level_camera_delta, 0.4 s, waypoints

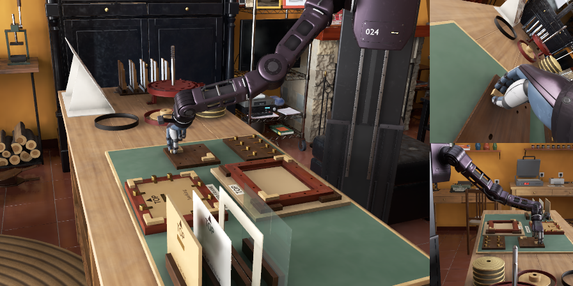R -121 532 1360, 0 100 0, -36 -1 93, 16, tips 13 25 105, 20 54 106, 5 53 105, -8 34 55, -18 33 50. Base. Camera 568, 1 35 94, 100 -2 0

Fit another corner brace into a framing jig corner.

R501502499500500500484t500503500i499493499m500493500r500500500l500500499 B500500500
